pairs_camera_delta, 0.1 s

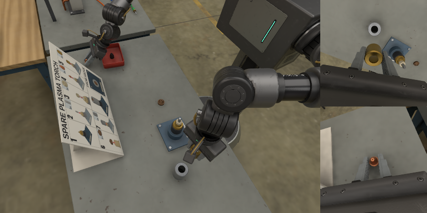R -377 -234 1013, -70 56 45, -34 -81 48, 22. L 111 139 615, -8 54 84, -61 -69 38, 37. Camera 1629, 8 -54 -84

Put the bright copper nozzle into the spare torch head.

R: position x=+11 y=-11 z=-27 rotation rx=+0.1 ry=-0.5 rz=-0.8 grip=-21 | L: position x=+1 y=+0 z=-1 grip=-37
